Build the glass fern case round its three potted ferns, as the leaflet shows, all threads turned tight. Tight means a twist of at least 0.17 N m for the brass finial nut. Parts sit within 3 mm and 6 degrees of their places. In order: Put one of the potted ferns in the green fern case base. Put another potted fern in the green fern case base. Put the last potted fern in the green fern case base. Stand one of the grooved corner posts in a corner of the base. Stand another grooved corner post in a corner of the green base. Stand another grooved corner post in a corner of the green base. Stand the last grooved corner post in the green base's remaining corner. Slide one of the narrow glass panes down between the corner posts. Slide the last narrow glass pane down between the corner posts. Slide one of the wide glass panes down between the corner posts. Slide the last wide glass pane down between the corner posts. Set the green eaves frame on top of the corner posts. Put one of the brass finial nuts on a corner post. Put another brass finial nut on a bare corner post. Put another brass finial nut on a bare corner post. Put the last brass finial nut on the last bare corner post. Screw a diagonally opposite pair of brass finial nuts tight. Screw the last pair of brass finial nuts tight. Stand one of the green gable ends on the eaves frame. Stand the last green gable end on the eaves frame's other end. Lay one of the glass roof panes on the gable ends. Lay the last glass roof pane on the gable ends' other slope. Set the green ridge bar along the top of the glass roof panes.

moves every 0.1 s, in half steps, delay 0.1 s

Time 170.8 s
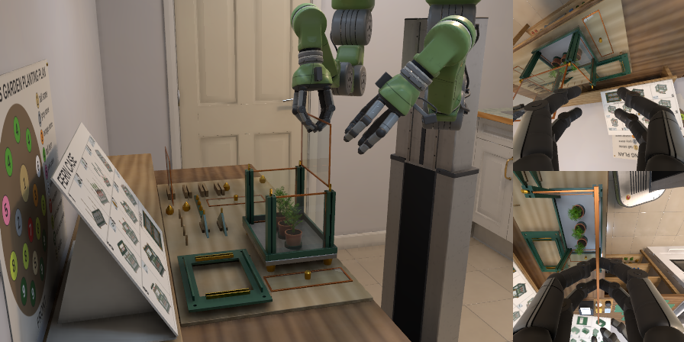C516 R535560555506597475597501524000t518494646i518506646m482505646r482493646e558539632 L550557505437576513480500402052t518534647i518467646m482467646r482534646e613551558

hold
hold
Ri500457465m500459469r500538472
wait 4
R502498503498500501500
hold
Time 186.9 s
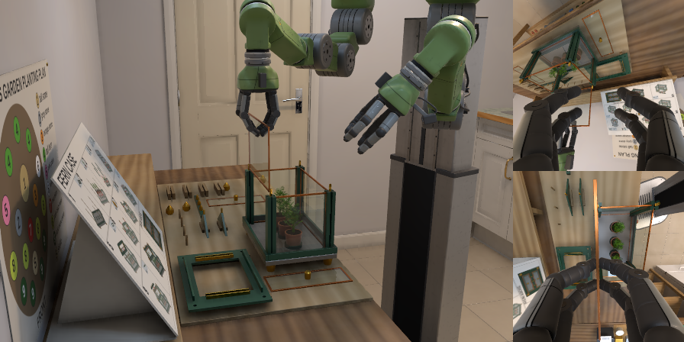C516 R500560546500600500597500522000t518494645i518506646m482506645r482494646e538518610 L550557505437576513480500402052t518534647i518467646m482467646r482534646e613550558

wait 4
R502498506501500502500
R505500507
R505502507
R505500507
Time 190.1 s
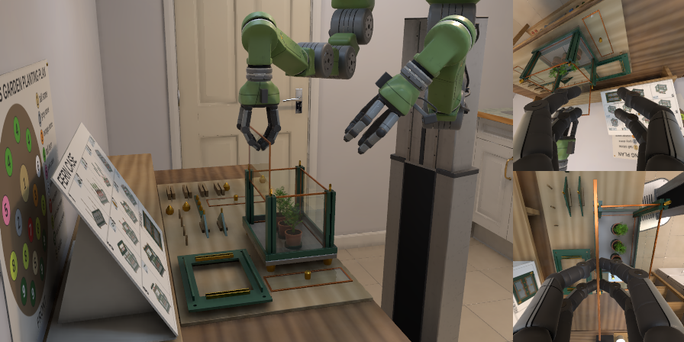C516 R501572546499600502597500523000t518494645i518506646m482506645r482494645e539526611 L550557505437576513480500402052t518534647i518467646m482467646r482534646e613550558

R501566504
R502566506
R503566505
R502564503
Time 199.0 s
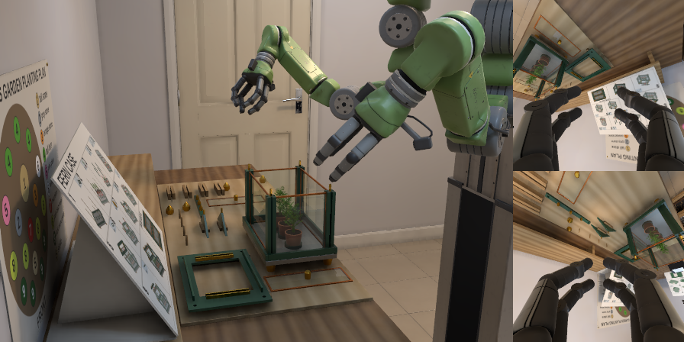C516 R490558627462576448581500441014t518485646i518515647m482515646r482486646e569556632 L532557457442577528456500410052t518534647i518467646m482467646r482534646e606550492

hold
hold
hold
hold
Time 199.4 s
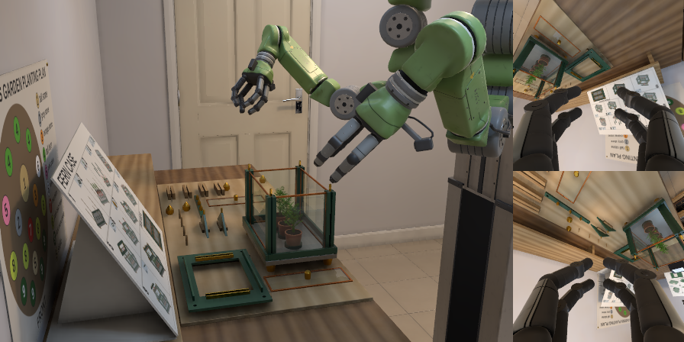C516 R490558627462576448581500441014t518485646i518515647m482515646r482486646e569556632 L532557457442577528456500410052t518534647i518467646m482467646r482534646e606550492

hold
hold
hold
hold
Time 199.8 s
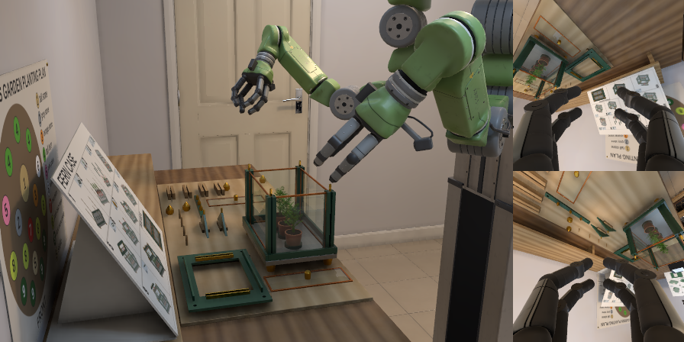C516 R490558627462576448581500441014t518485646i518515647m482515646r482486646e569556632 L532557457442577528456500410052t518534647i518467646m482467646r482534646e606550492

Li500499500m500499500
Lt500509501i500490501m500490501r500509501
Lt500531500i500468500m500468500r500531500
Lt500549491i500448491m500448491r500553491
Lt500553480i500446483m500446483r500552484
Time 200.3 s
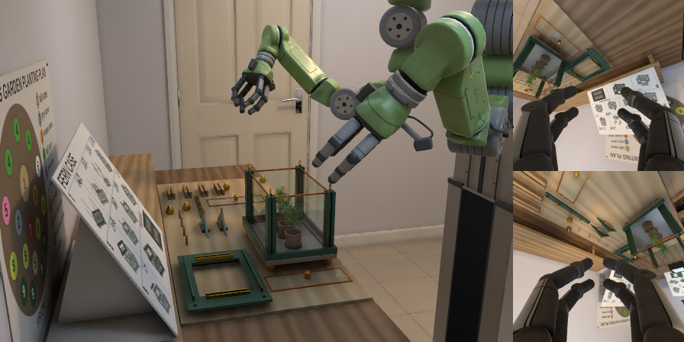C516 R490558627462576448581500441014t518485646i518515647m482515646r482486646e569556632 L532557457442577528456500410094t518556648i518446648m482446648r482553648e606550492

Lt500533483i500461482m500461482r500539482
Lt500517489
Lt500511492
hold
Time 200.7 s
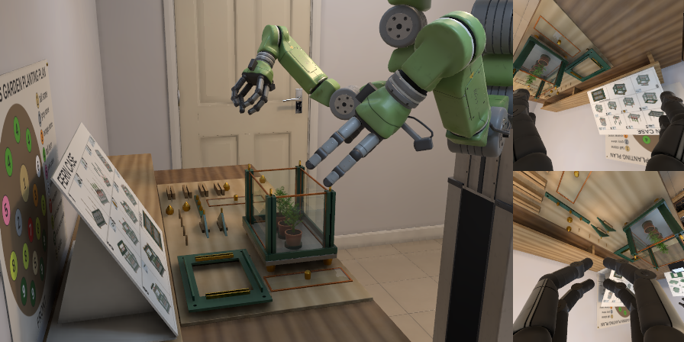C516 R490558627462576448581500441014t518485646i518515647m482515646r482486646e569556632 L532557457442577528456500410126t518598631i518398630m482398630r482601630e606550492

Lr500501499
L501500502t500497501i500503501m500503501r500498501
L494510516497502500500t500492506i500509505m500509505r500491505
L484524533492506496500t500488509i500513507m500513507r500487507
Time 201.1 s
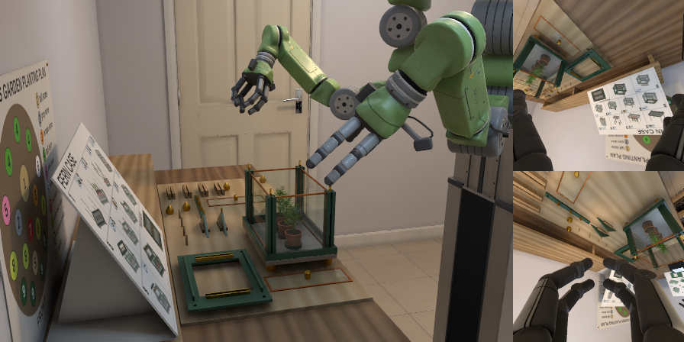C516 R490558627462576448581500441014t518485646i518515647m482515646r482486646e569556632 L532557457442577528456499410126t518600628i518400630m482400630r482601630e606551493

L471544552487512492500t500497502i500503502m500502502r500498502
L463560568481518491500t500490505i500516508m500516508r500485508
L458566576477522489500t500497502i500503502m500503502r500496502
L458568576475524486500t500499502i500502502m500501500r500499500
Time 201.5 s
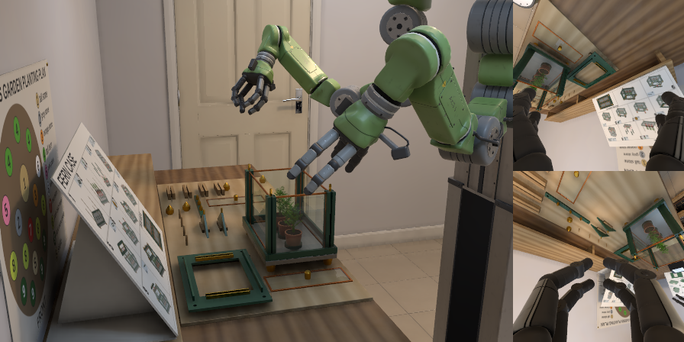C516 R490558627462576448581501441014t518485646i518515647m482515646r482486646e569556632 L525568469450583525446493416126t518589636i518414638m482413638r482587638e603559499

L457568574474528484500t500501501i500497499m500497499r500502499
L453568572474532484500t500497502i500509505m500510505r500491505
L449568566476532483500t500485507i500527510m500527511r500473511
L441570559476534480500t500500501i500498499m500499499r500502499
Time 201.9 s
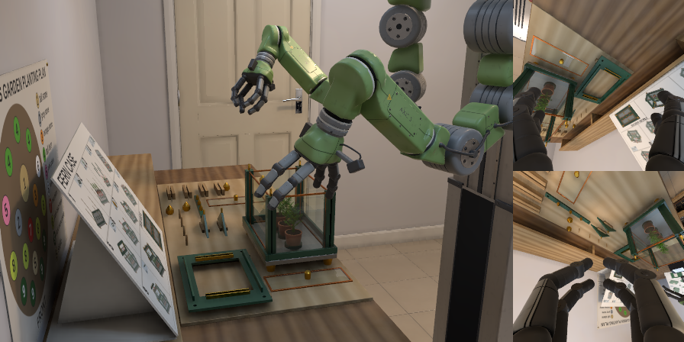C516 R490558627462576448581501441014t518485646i518515647m482515646r482486646e569556632 L516582483463591518430486430126t518588637i518414639m482414639r482586638e598563504

L431570549478534479500t500504498r500510495
L423570540479534481500m500485493
L419568535483532483500
L421566534486530483500
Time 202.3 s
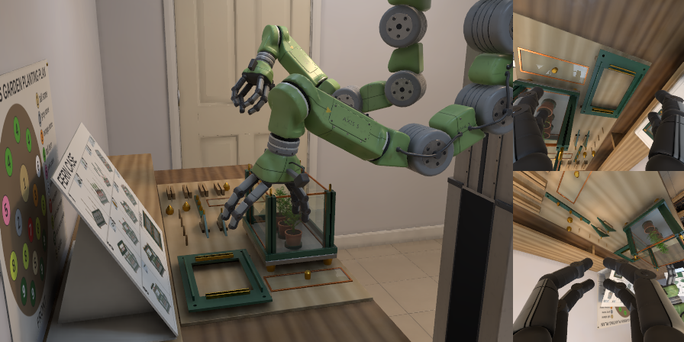C516 R490558627462576448581501441014t518485646i518515647m482515646r482486646e569557632 L499600495485598508411490456126t518587638i518413639m482413638r482587638e578562508

L428562529487524485500
L434556525489520488500
L446548521493516493500
L457538516496510498500
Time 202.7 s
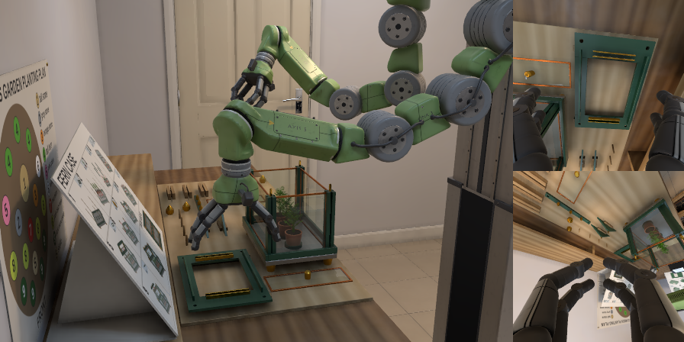C516 R490559627462576448581500441014t518485646i518515647m482515646r482486646e570557632 L485612501498600502404498472126t518588637i518412638m482412638r482588638e564555510

L474530509498504501500
L490524503
L500514497501500502500
L502502496
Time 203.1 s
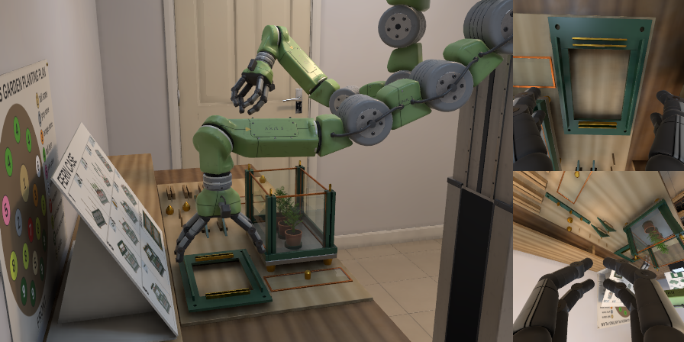C516 R490559627462576448581500441014t518485646i518515647m482515646r482486646e570556632 L479620504500600500403500477126t518588637i518412638m482412638r482588638e555548512

hold
hold
hold
hold
hold
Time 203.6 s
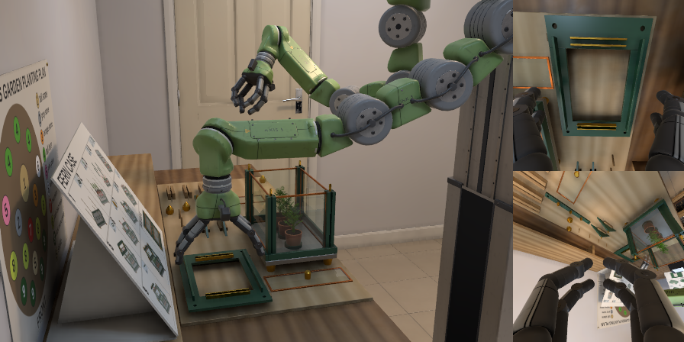C516 R490559627462576448581500441014t518485646i518515647m482515646r482486646e570556632 L478620504500600500403500477126t518588637i518412638m482412638r482588638e555548512

L503500498
L505502497
hold
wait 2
L506514501
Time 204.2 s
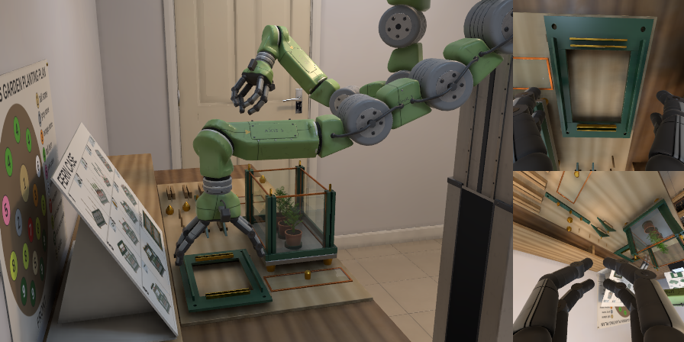C516 R490558627462576448581500441014t518485646i518515647m482515646r482486646e570556632 L479621503500600500403500477126t518588637i518412638m482412638r482588638e555548511

L506528501499500498500
L507532500
L504528499
L504524499
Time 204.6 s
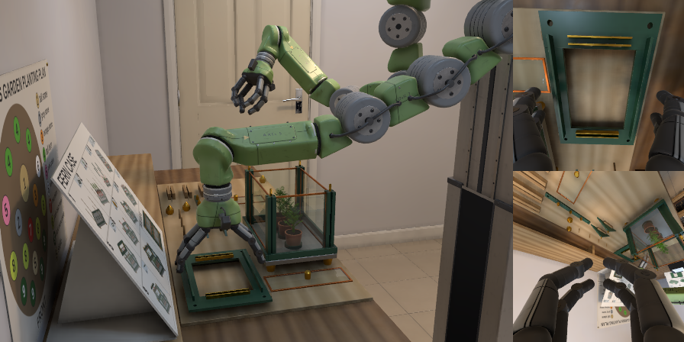C516 R490558627462576448581500441014t518485646i518515647m482515646r482486646e570556632 L479627504501600500403501477126t518588637i518412638m482412638r482588638e554546511

L504514499
L504506499
L504502499
hold
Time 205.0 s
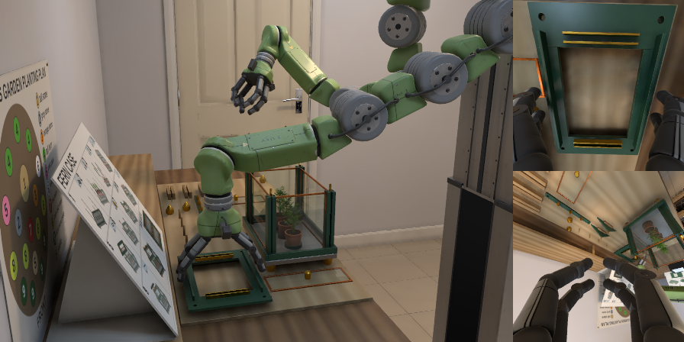C516 R490558627462576448581500441014t518485646i518515647m482515646r482486646e570556632 L479630504501600500403501477126t518588637i518412638m482412638r482588638e553545511

hold
Lt500495504i500507505m500505504r500495504
Lt500490507i500513508m500511507r500490507
Lt500489508i500514508m500512508r500488508
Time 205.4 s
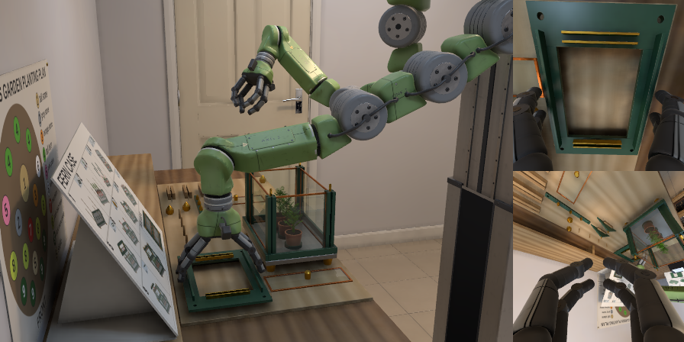C516 R490558627462576448581500441014t518485646i518515647m482515646r482486646e570556632 L479630504501600500403501477126t518583641i518418642m482416641r482584641e553545511

Lt500489506i500514505m500513506r500487506
Lt500496501i500503501m500501500r500497501
Lt500490502i500523507m500520506r500480506
Lt500476505i500544508m500542508r500458508
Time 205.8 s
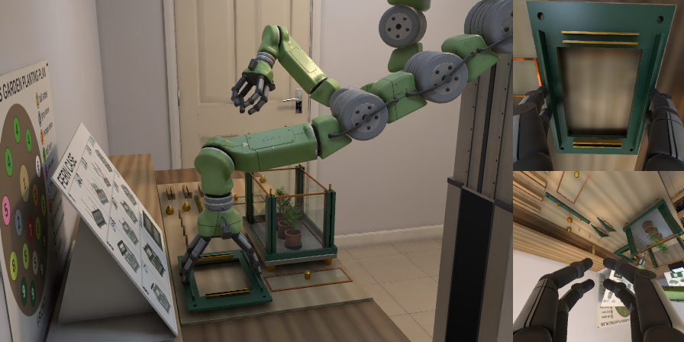C516 R490558627462576448581500441014t518485646i518515647m482515646r482486646e570556632 L479630504500600500403500477126t518579644i518421644m482421644r482579644e553545511

Lt500465507i500561506m500558506r500441506
L504484499
L504462499i500560505
L502432499
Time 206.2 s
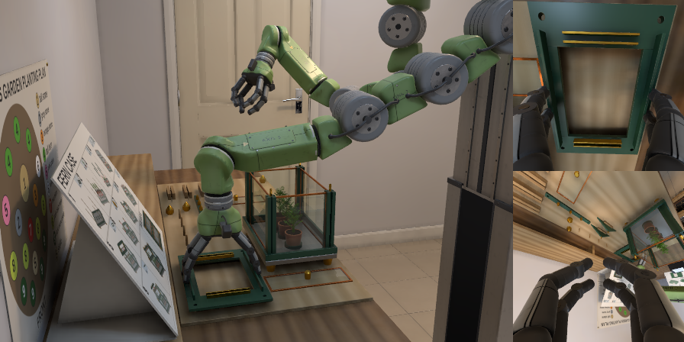C516 R490559627462576448581500441014t518485646i518515647m482515646r482486646e570556632 L479627504501600500403501477126t518577644i518423645m482423645r482578644e554547512

L503404498t500465506
L504386499
L504382499
L503384500e489466498
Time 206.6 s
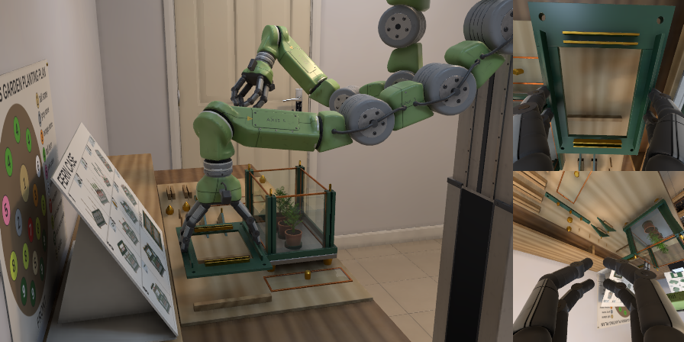C516 R490558627462576448581500441014t518485646i518515647m482515646r482486646e570556632 L479606504500600500403500477126t518577644i518423645m482423645r482578644e557547512

L502386499e483460497
L510390510
L528406532
L548432554
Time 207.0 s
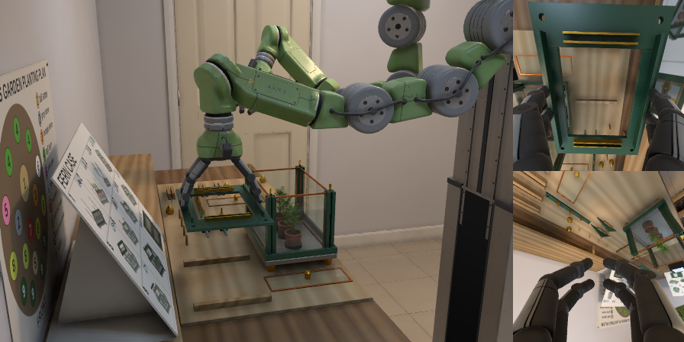C516 R490559627462576448581500441014t518485646i518515647m482515646r482486646e570556632 L482585507500600500403500477126t518578644i518423645m482423645r482578644e557541513

L564464573e547488535
L572486581e561486538
L573494586e564482535
L573494586e561486535
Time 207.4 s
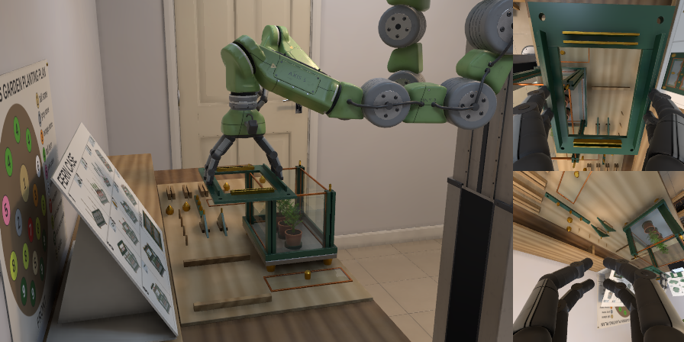C516 R490558627462576448581500441014t518485646i518515647m482515646r482486646e570556632 L496580523499600499403499477126t518578644i518423645m482423645r482578644e571540521

L572496584e558494530
L567498580e551498527
L562498574e546498524
L554496562502500499500e536500519
